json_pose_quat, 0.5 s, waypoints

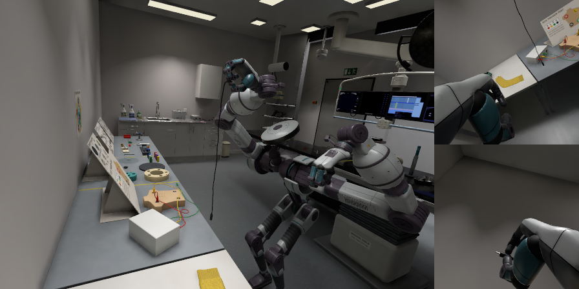R 784 288 713, 85 22 -47, 51 -13 85, 0, tips 25 44 133, 27 69 136, 9 56 79. L 429 496 334, 0 0 -100, -100 -1 0, 9, tips 24 -37 133, 26 -79 135, 8 -54 93. Base. Camera 1234 968 663, -52 -82 -22, -85 52 9
{"right": {"position": [0.784, 0.288, 0.713], "rotation": [0.259, 0.607, 0.607, 0.442], "gripper": 0.000, "thumb": [0.025, 0.044, 0.133], "index": [0.027, 0.069, 0.136], "middle": [0.009, 0.056, 0.079]}, "left": {"position": [0.429, 0.496, 0.334], "rotation": [0.002, -0.709, 0.705, -0.001], "gripper": 0.009, "thumb": [0.024, -0.037, 0.133], "index": [0.026, -0.079, 0.135], "middle": [0.008, -0.054, 0.093]}, "base": [0.000, 0.000, 0.000]}

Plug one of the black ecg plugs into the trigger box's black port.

{"right": {"thumb": [0.026, 0.050, 0.131], "index": [0.028, 0.062, 0.132]}}
